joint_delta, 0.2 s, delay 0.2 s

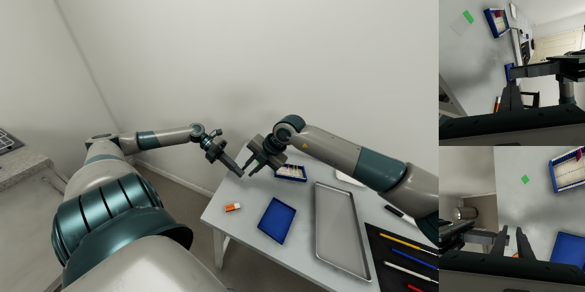R joints 84 -8 -85 87 -94 73 -95, 485 288 97, -6 37 -93, 14 -91 -38, 24. L joints -4 73 -5 115 135 -58 13, 451 300 94, 14 -91 -38, 6 -38 92, 0. Torso joints 683. Base. Camera 113 66 568, 53 56 -63, 73 -68 0

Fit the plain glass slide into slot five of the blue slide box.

R500499500498501500499520 L500500501500500500499500 B500500500
